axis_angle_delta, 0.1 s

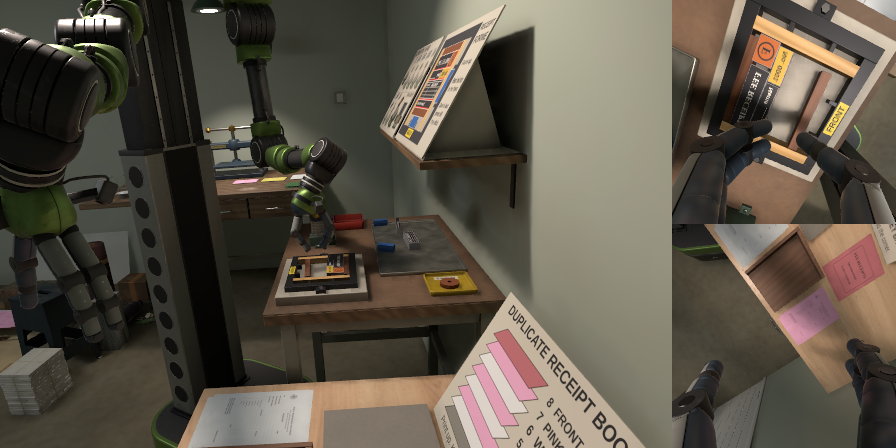R 529 -683 272, 0 0 -100, 100 0 0, 126, tips 0 -75 146, 12 74 147, -12 74 147. L 392 5 95, 7 0 -100, -66 -75 -5, 25, tips 0 22 146, 12 -21 146, -12 -21 146. Base. Camera 1012 -891 473, -50 82 -29, 86 50 -7

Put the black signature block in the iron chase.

right position: 0.0 0.0 0.0
left position: 0.8 6.7 0.5; rotation: -0.06 0.01 1.00 23.7; thumb: 0.0 0.0 0.0; index: 0.0 0.0 0.0; middle: 0.0 0.0 0.0
base: 0.0 0.0 0.0
